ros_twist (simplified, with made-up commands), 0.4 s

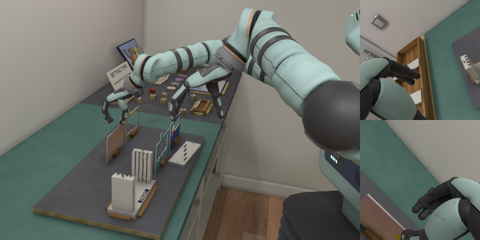R 629 -412 141, 0 0 -100, 92 -38 0, 26, tips 13 20 104, 18 58 105, 3 58 105. L 461 -14 327, 0 0 -100, -100 0 0, 81, tips 13 10 103, 18 -89 104, 3 -90 105. Base. Camera 624 697 622, -16 -91 -39, -99 15 6

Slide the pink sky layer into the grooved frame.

right_twist: {linear: {x: 0.000, y: 0.001, z: -0.052}, angular: {x: 0.00, y: 0.00, z: 0.00}}
right_gripper: {position: 0.026}
right_thumb: {thumb_x: 0.000, thumb_y: 0.000, thumb_z: 0.000}
right_index: {index_x: 0.000, index_y: 0.000, index_z: 0.000}
right_middle: {middle_x: 0.000, middle_y: 0.000, middle_z: 0.000}
left_twist: {linear: {x: 0.000, y: 0.000, z: 0.000}, angular: {x: 0.00, y: 0.00, z: 0.00}}
left_gripper: {position: 0.081}
left_thumb: {thumb_x: 0.000, thumb_y: 0.000, thumb_z: 0.000}
left_index: {index_x: 0.000, index_y: 0.000, index_z: 0.000}
left_middle: {middle_x: 0.000, middle_y: 0.000, middle_z: 0.000}
cmd_vel: {linear: {x: 0.000, y: 0.000}, angular: {z: 0.000}}
